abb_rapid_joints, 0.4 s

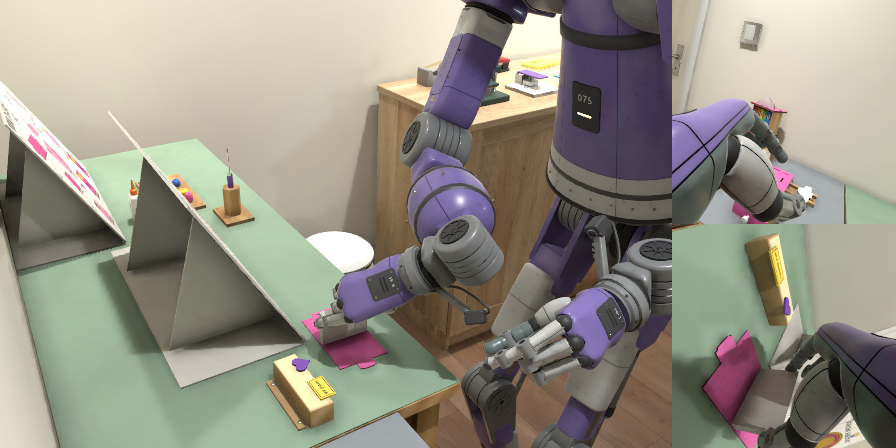R joints 45 -2 -66 76 -29 -107 41, 431 -39 826, -4 -72 -69, 100 -5 -1, 45, tips 15 8 124, 14 92 126, 6 45 62, -10 43 56. L joints -10 47 -18 124 119 39 -30, 409 235 939, 76 -45 -48, -64 -67 -38, 23, tips 15 -20 124, 15 -73 126, 6 -43 74, -10 -40 66. Torso joints 496. Base. Camera 821 623 1385, -43 -77 -47, -87 49 -1
T_ROB_R: MoveAbsJ [45.3,-1.6,-66.3,76.4,-29.1,-107.0,41.2], vmax, fine, tool0;
T_ROB_R: g_MoveTo 44.7;
T_ROB_R: Set_thumb [15.5,8.5,124.4];
T_ROB_R: Set_index [14.4,91.6,125.6];
T_ROB_R: Set_middle [6.0,44.7,62.5];
T_ROB_R: Set_ring [-10.0,42.7,55.8];
T_ROB_L: MoveAbsJ [-10.3,47.5,-18.5,124.1,119.2,39.3,-29.7], vmax, fine, tool0;
T_ROB_L: g_MoveTo 23.4;
T_ROB_L: Set_thumb [15.2,-19.6,124.4];
T_ROB_L: Set_index [15.4,-72.6,125.5];
T_ROB_L: Set_middle [6.0,-43.3,74.2];
T_ROB_L: Set_ring [-9.9,-40.5,65.5];
Set_torso [495.8];
Set_base [0.0,0.0,0.0];

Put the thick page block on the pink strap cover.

T_ROB_R: MoveAbsJ [39.9,8.6,-57.2,95.6,-20.8,-100.0,43.5], vmax, fine, tool0;
T_ROB_R: g_MoveTo 29.3;
T_ROB_R: Set_thumb [17.1,29.4,122.4];
T_ROB_R: Set_index [16.2,70.2,125.7];
T_ROB_R: Set_middle [6.0,44.7,62.4];
T_ROB_R: Set_ring [-9.9,41.9,56.2];
T_ROB_L: MoveAbsJ [3.1,52.5,-31.4,109.0,71.0,26.6,7.5], vmax, fine, tool0;
T_ROB_L: g_MoveTo 12.7;
T_ROB_L: Set_thumb [15.3,-24.7,123.5];
T_ROB_L: Set_index [15.4,-66.6,124.5];
T_ROB_L: Set_middle [6.0,-43.8,73.2];
T_ROB_L: Set_ring [-10.0,-41.3,64.8];
Set_base [0.0,-0.2,0.0];
